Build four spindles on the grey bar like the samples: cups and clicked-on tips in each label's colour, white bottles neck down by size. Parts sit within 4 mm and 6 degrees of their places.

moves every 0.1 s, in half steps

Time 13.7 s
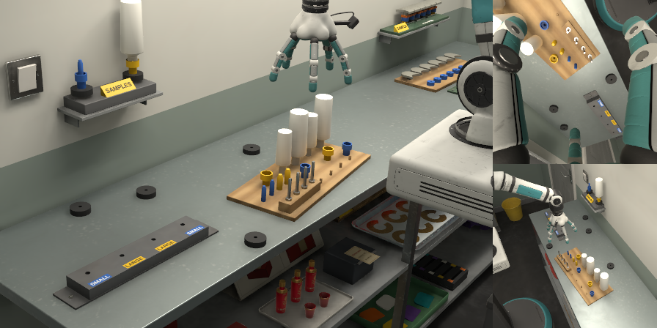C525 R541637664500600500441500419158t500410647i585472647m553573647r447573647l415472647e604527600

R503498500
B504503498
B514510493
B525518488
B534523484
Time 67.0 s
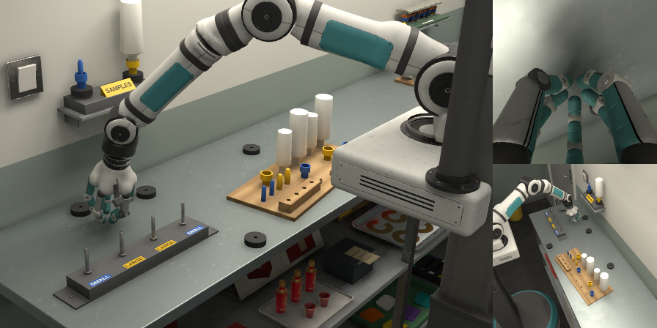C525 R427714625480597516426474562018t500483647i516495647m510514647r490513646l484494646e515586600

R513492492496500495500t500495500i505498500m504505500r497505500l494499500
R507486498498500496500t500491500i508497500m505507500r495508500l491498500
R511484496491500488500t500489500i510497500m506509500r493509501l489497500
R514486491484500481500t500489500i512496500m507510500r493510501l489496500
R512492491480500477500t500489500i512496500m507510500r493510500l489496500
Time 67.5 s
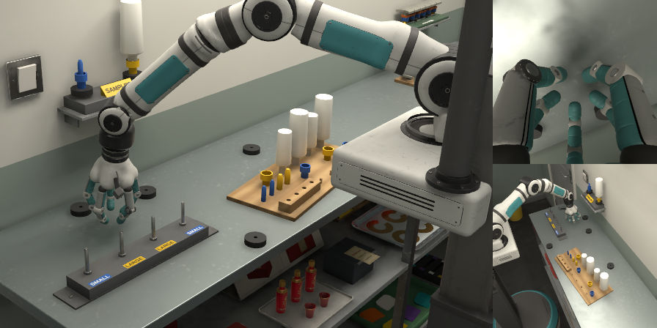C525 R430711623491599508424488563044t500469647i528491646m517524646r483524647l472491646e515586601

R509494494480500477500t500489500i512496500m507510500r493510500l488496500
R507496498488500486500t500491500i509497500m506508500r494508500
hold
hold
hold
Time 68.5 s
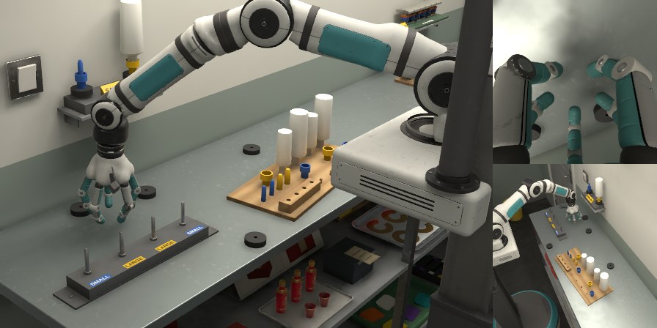C525 R428710624493600505423491564055t500465647i533489647m521529646r479528647l466489646e514590602

R489494512510500510500t500511500i489503500m493491500r507491500l511504500
R490494510510500510500t500512500i488504500m493490500r507490500l511504500
R489494512509500512500t500512500i488504500m493490500r507490500l511504500
R489494512509500512500t500504499i497501499m498497499r502498499l504501499
R489494512509500512500t500507497i490503495m494492496r506491495l509503496
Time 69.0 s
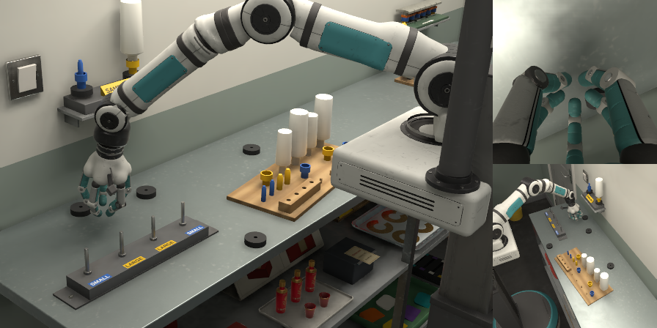C525 R424710627483598514425478562027t500479646i520493646m513518646r488517646l479493646e515587601

R489494512509500512500t500501500i498501500m499499500r501498500l501500500
R490496510509500512500t500503501i497501501m498498501r502498501l502501501
R490496510509500512500m499499502r500500502l501500502
R487494510509500512500t500503499i496501498m497496498r503496498l504501498
R487494510510500510500t500511494i484505491m490486491r510486491l516505491
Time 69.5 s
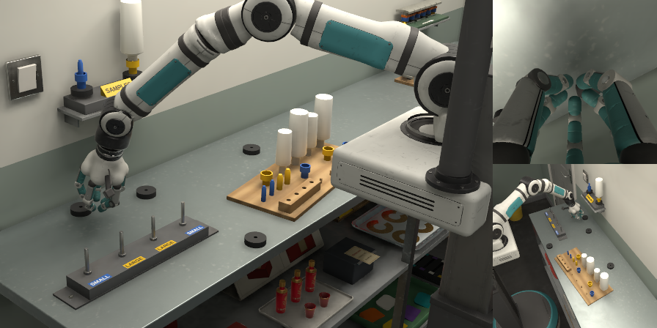C525 R419709631473594522428465560016t500484646i515495645m509513645r491513646l484495645e515586601

R489496512512500511500t500501500i499500500m500499500r500499500l501500500
R490496510510500513500t500504498i494502497m497495497r503495497l506502497
R491494508509500512500t500495503i506498504m503505504r496506504l495499504
R492494507509500512500
R494496508509500512500
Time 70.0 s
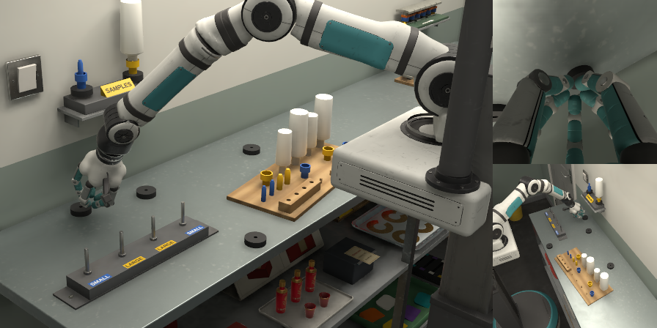C525 R416708633463588530432452556016t500484646i514495646m509513646r491513646l485495646e515586600

R494496508509500512500r499502501
R490496510508500509500i501500500
R485498514505500506500
R478500519
R476502522
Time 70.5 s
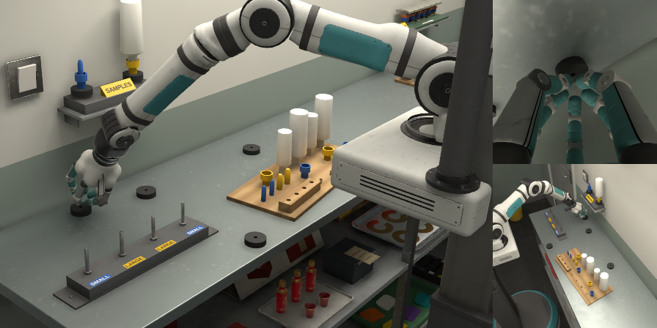C525 R411708637458584535435446554018t500483647i516495647m510514647r490514647l484495647e514589600

R476504522
R481506518
R488510513
R494514508
R499514504
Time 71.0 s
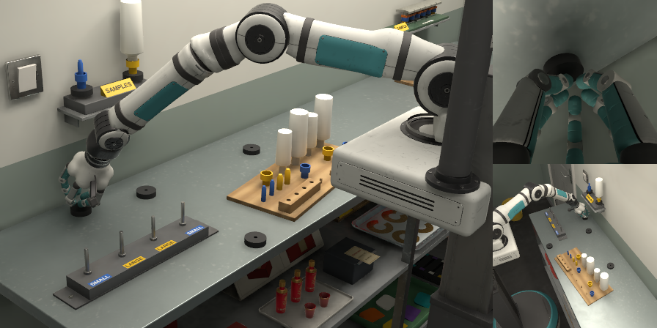C525 R406712641458584535435446554018t500483647i516495647m510514647r490514647l484495647e513597602

R502508501
R504506501
R504506501
hold
Rt500495502
Rt500494503
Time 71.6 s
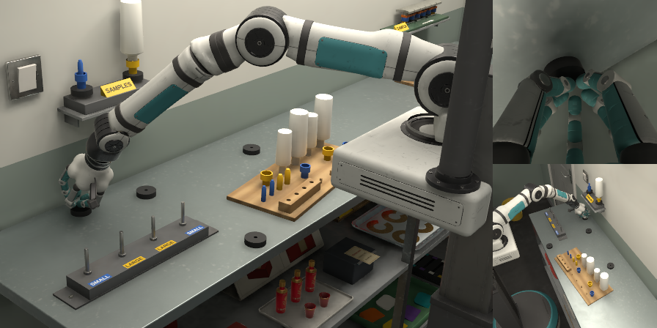C525 R406713641458584535435446554016t500487645i516495647m510514647r490514647l484495647e512599602

Rt500493503
R504502501t500492504
R507504498
R511506496t500491504
R514506491t500490505
R518506489t500489505
R520506487t500488506
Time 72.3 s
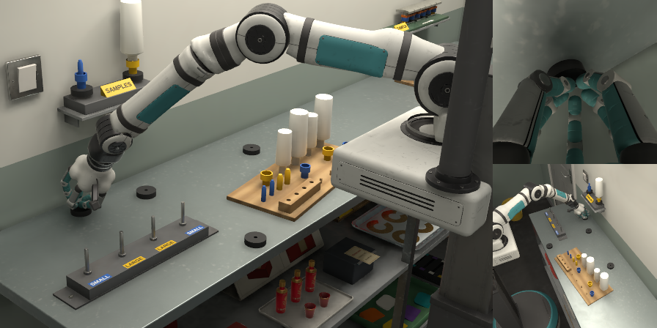C525 R408713640458584535436445554015t500487644i516495647m510514647r490514647l484495647e513597602

R520506487t500487506
R520504487t500486506
R518506489t500485506
Rt500485506
Rt500484506
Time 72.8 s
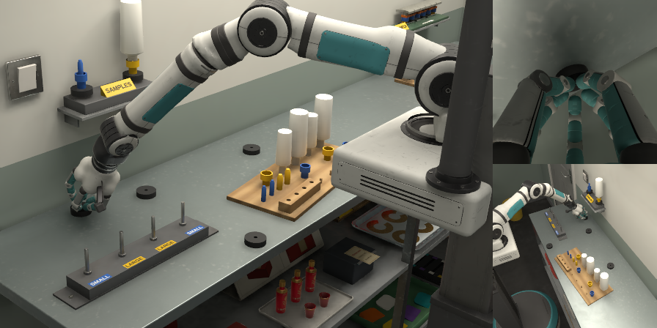C525 R410713638458584535436445554016t500486645i516495647m510514647r490514647l484495647e513594601

hold
R507508498t500483507
hold
Rt500483507
R507504498t500482507
R507492498
R506484499500498497500t500480506i502499500m502501500r499502500l498499500
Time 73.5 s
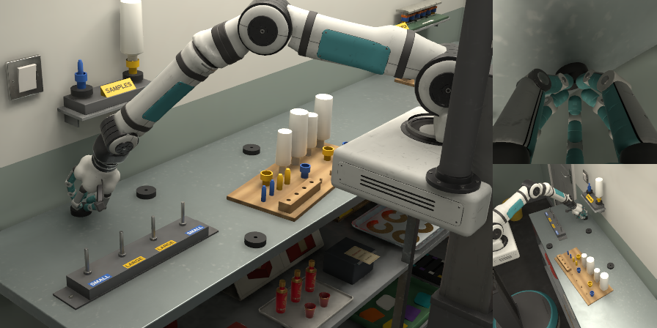C525 R411711637458584535436446554020t500480648i516495647m510514647r490514647l484495647e513592600

R506490499500490493500t500480504i506498500m504504500r497504500l494498500
R506498499501480488500t500481501i509497500m505507500r495507500l491497500
R504502501502476484500t500481499i511497500m506509500r493509500l489497500
R502500501502472481500t500494497i511496500m507510500r493510500l489496500
R502496501500470480500t500503496i511496500m507510500r493510500l488496500
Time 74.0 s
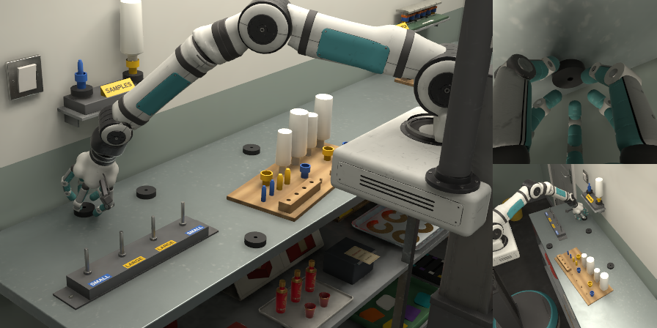C525 R411710637463588528421454540050t500456649i526491646m516522647r484522647l474492646e514593602

R503496500500470480500t500503497i512496500m507510500r493510500l488496500
R503496500502470481500m506508500r494508500l491497500
R503498500502470481500i506498500l494498500
R503498500500472483500
R502498501502476484500
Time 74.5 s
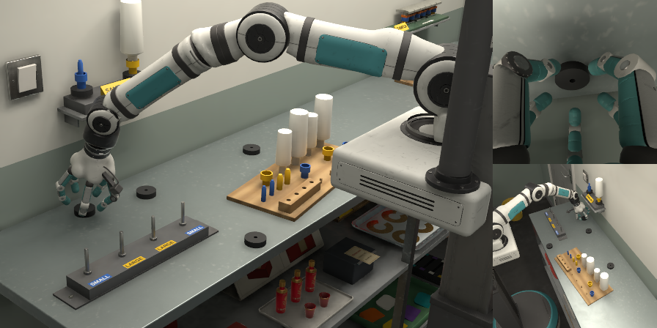C525 R411711637473594520406470515066t500459646i538487646m524533647r476533647l461487646e513598604

R502498501501480486500
R500500500500486490500
R496506505
R495512506500498500500
R497516508
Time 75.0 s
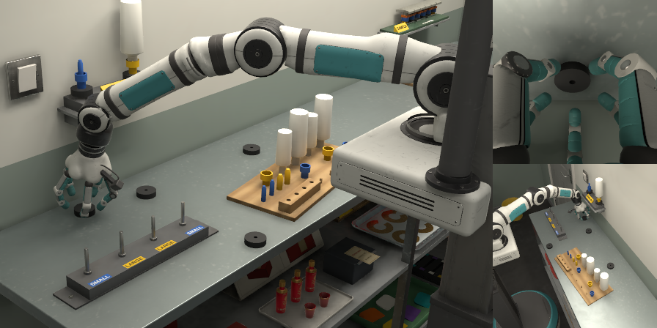C525 R410713638478596518403477504066t500459646i539487646m524533647r476533647l461487646e512606605

R497512508t500502500i498501500m498498500r501498500l502501500
R499510504t500505500i495502500m496495500r503495500l505502500
R500506503t500508500i492503500m494492500r505492500l508503500
R502506501t500510500i491503500m497496500r503496500l509503500
R502506501t500504500i496501500m497495500r503496500l505501500
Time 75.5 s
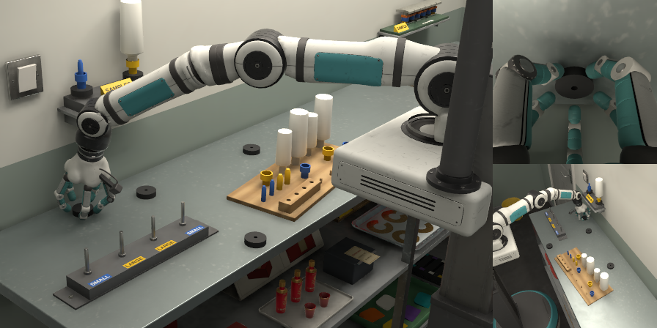C525 R409715638478596518403477504051t500467646i532490646m519527647r480527647l468490647e512611605

R502506501t500504501i496501500m498497500r503496500l504501500
Rt500502499i495502498m496494498r504494498l505502498
R503506502t500507497i488504495m492489494r508490495l512504495
R502506501t500511495i483505492m489484491r511486492l517506492
Rt500508497i489503495m493488494r506492495l511503495
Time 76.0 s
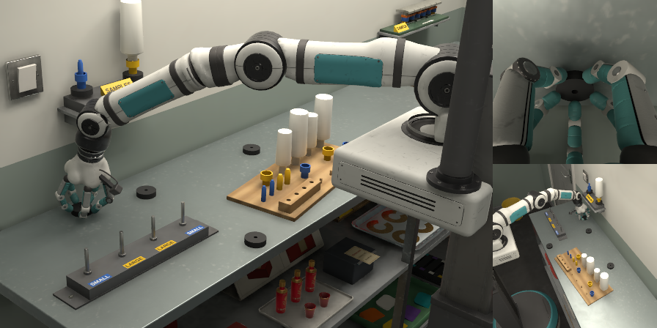C525 R409716639479596518403477504037t500471645i526492645m515524645r488517643l474492645e512612605

Rt500502499i496500499m499494498r499502501l504501499
Rt500502499
Rt500503499i495499498m499494499r497504503l506501498
R506504499t500502500i496499499m501496500r498503502l503500499
R511504496
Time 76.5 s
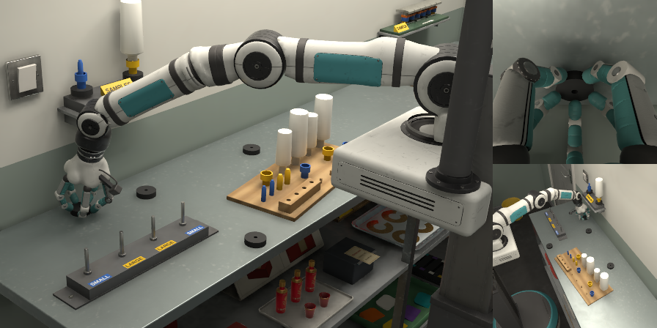C525 R409716639478596518403477504037t500471645i527492645m515523645r487518644l474492645e512611605

R515504494
R518504489
R521504486
R522504484
R524504485
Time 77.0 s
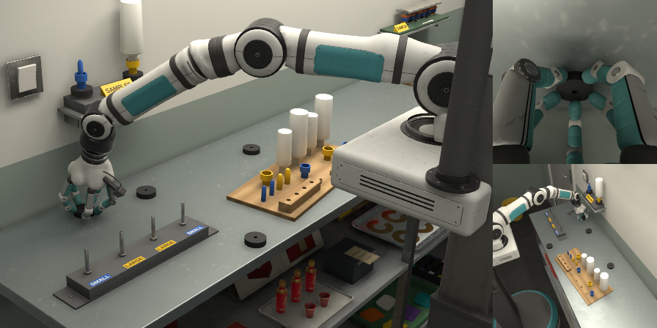C525 R412716636477596518403476504038t500472645i526492645m515523645r486520644l474492645e512604604

R522504487
R521504486t500502499m502496500l504500499
R517504488
R514504491
R512504494
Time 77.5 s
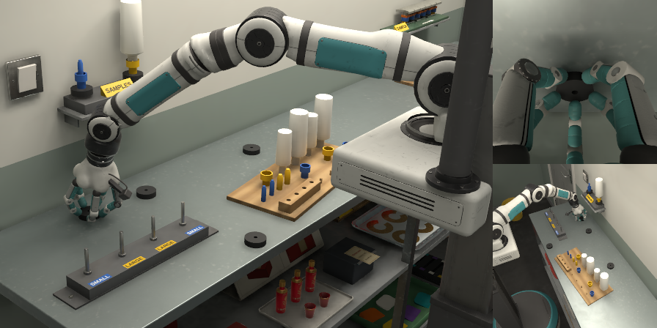C525 R415715633477596518403476504037t500472645i526492645m515523645r486520644l473492645e513599603

Rt500502499
hold
hold
R512504494
R520504487
R527504481l505500499
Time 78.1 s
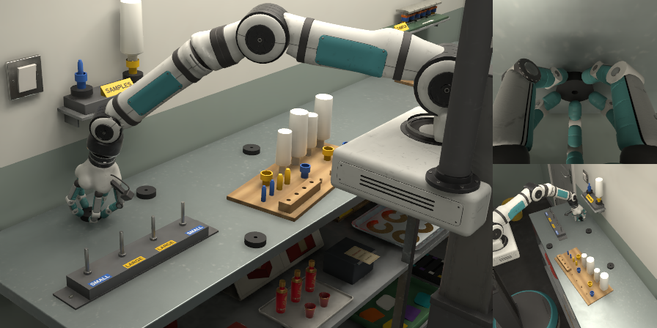C525 R417715632477596518403476504037t500472645i526492645m515523645r486520644l473492645e513597603

R531504476l505499498
R535504474
R539504472
R539504472
R539504472
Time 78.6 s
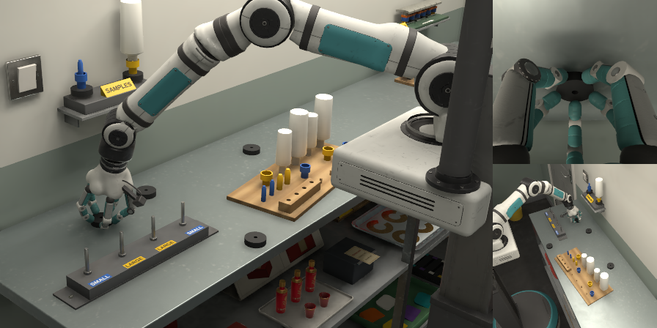C525 R424715626477596518403476504037t500472645i526492645m515523645r486520644l474492645e514588600

R534504475
R529504482
R522504487
R514504491i497499499m502497500l503500499
R509500494t500501500i499500500m501499500l501500500
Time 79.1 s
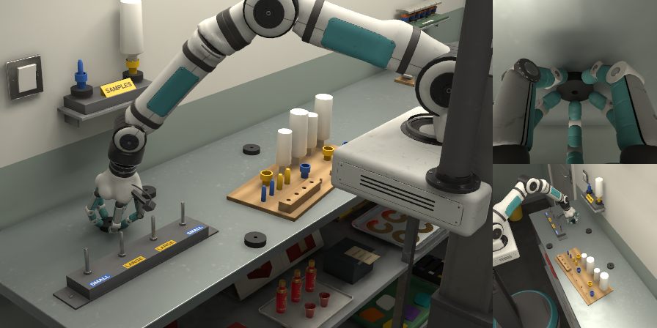C525 R430715621477596518403476505037t500472645i526492645m515523645r486520644l474492645e515583598

R507494498500500497500t500499500i501500500m501500500l499500500
R504490501494500491500m501501500
R499486504488500486500t500498500i501500500r499501500
R497484508484500481500t500497500i504499500m502503500r497505500l496499500
R497482508481500478500t500492501i508497501m505506501r493509502l492497502
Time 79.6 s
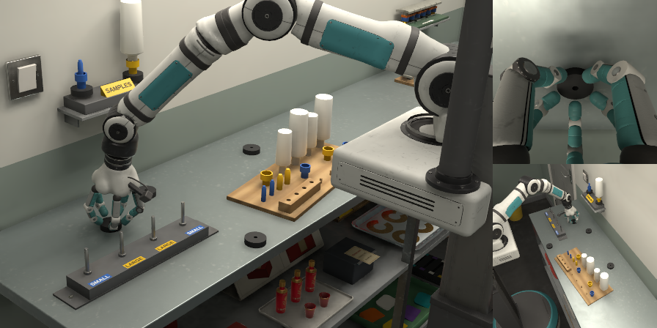C525 R430713622488599511401487506041t500470645i527492645m516525645r485521644l473492645e515586600

R496482505483500480500t500489501i511496501m507508501r491512502l489496502
R498486503485500484500m506507501
R500490503490500490500
Ri503499500
Rm501501500
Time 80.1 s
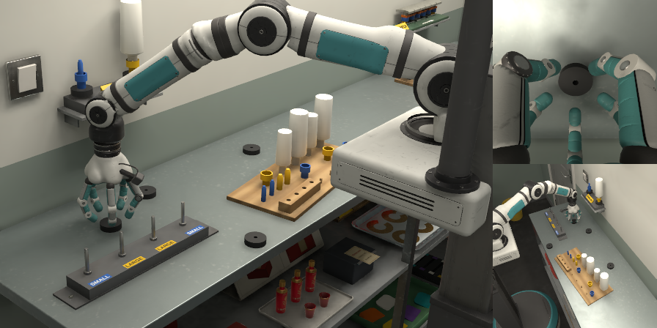C525 R429711622500600500400500507065t500459646i538488646m523533647r477532646l462488647e514594603

hold
hold
R500514500
R501528498t500501500i499500500m499498500r500499500l502500500
R503528500t500504500i496501500m497496500r502496500l505501500
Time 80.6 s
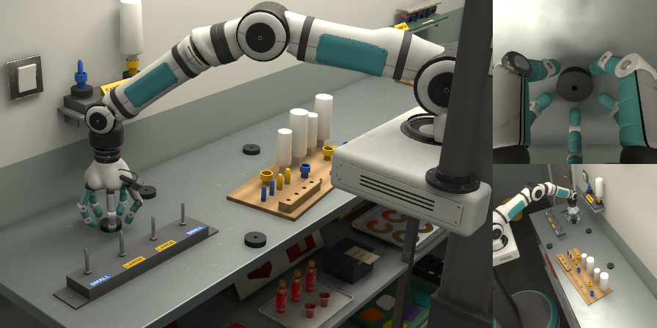C525 R429715622500600500400500507064t500460646i539487646m523533647r476532646l463488647e513597603

R503518500
R504508501t500504500i496501500m497496500r503497500l505502500
Rt500504500i496501500m497496500r503497500l505502500
Rt500504500i496501500m497496500r503497500l505502500
Rt500504500i496502500m497496500r502497500l505502500
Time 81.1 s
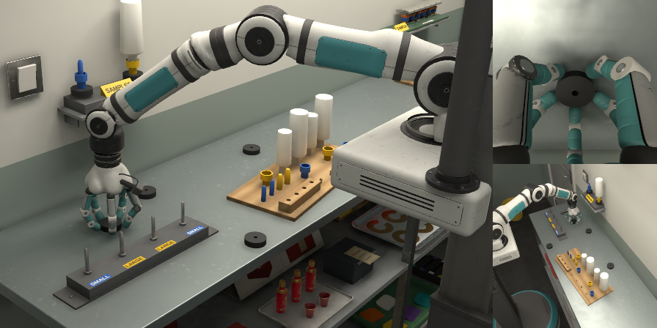C525 R429717622500600500400500507051t500466646i533489646m519527647r480527646l470490647e513599603

R503498500t500504500i496502500m497496500r502496500l505502500
Rt500504500i496502500m500499500r502496500l501500500
Rt500504500i496501500r502497500
Rt500499500i496501500r503497500
Rt500503499i496501499m496494498r503497499l506502498
Rt500511495i485505493m489485492r510487493l518506492
R503494500t500519491i475508486m483477486r515479486l527509485
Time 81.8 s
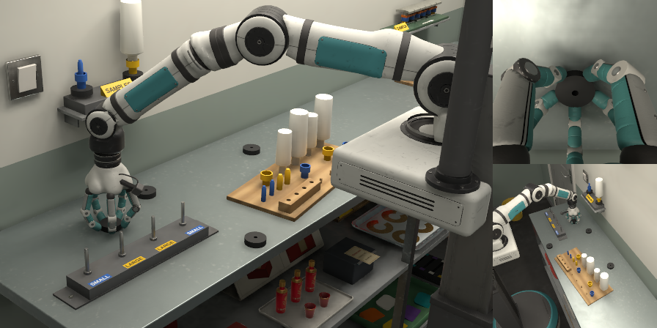C525 R429717622500600500400500507043t500470646i528491646m518525646r484523646l473491646e513599603

R504474495t500521489i472509483m481475483r517477483l529510483
R502452487t500520490r516477484
R501440463m482475484
R502438441500502500500m483475484r515478485l527510484
R503448437500512500500
